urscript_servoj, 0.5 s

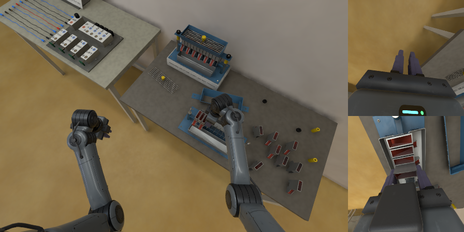R joints 20 -3 -7 72 -28 -92 -30, 529 -140 168, 0 0 -100, 91 -41 0, 54. L joints -3 -10 32 110 -27 -104 -96, 361 370 206, 0 0 -100, 100 0 0, 17. Torso joints 659. Base. Camera 215 9 967, 36 6 -93, 16 -99 0
servoj([0.3452, -0.0590, -0.1192, 1.2578, -0.4883, -1.6089, -0.5274]) # right
rq_move(109) # right
servoj([-0.0505, -0.1660, 0.5578, 1.9227, -0.4724, -1.8216, -1.6825]) # left
rq_move(209) # left
set_torso([0.659])
set_base([0.000, 0.000, 0.0000])

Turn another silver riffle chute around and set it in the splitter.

servoj([0.3590, -0.0305, -0.1668, 1.1606, -0.4641, -1.5085, -0.5174]) # right
rq_move(123) # right
set_base([0.000, 0.000, 0.0002])
